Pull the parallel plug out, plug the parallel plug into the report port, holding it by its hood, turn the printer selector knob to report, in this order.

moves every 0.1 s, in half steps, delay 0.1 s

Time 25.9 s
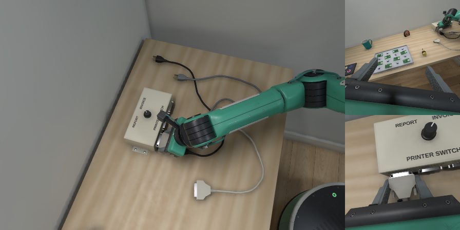C564 R484719329449585516530500595054e598680354 L590640167416540537551535579110e698674105

hold
hold
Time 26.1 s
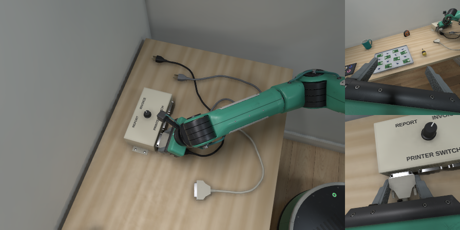C564 R484719329449585516530500595054e598680354 L590640167416540537551535579110e697674105

hold
hold
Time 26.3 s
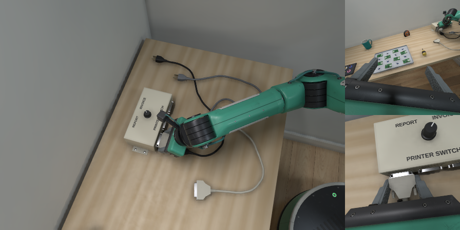C564 R484719329449585516530500595054e598680354 L589640167416540537551535579110e697674105

hold
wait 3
R502498500500500500516
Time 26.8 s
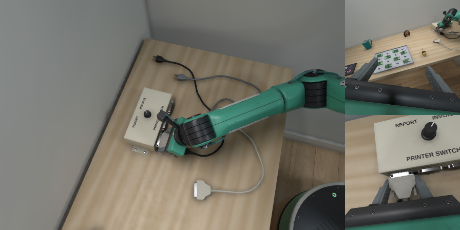C564 R484719329449585516530500595054e598680354 L589640167416540537551535579110e697674105

hold
hold
